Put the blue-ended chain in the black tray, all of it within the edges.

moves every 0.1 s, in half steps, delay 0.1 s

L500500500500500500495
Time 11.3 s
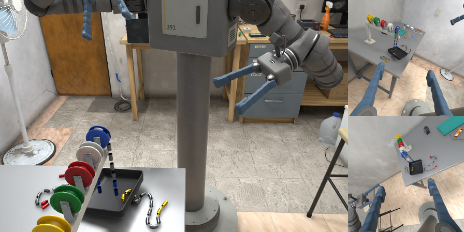C530 R456544452522569431411544516124e376536533 L536583423413544479472490595124e641596491

L492502494
L480508486499498497485
L459516471
L436524458498496495488
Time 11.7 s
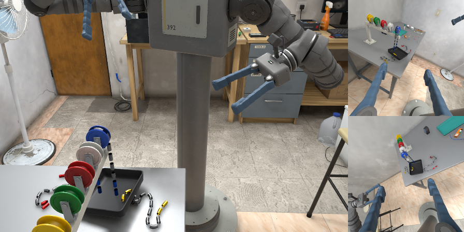C530 R456543452522569431411544516124e376536533 L534583422413545479472490595109e640596489

L416532443498496495500
L403538435497494492487e449510395
L397540429497492492500
L391542427495492491487
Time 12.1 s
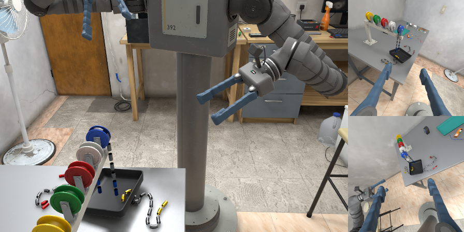C530 R456544452522569431411543516124e376536533 L521589412415547477469492595084e636596476

L389542426495492491500
L389542426495492491487
L389542426495492491500e388528423
L389542426495492491490e381528433
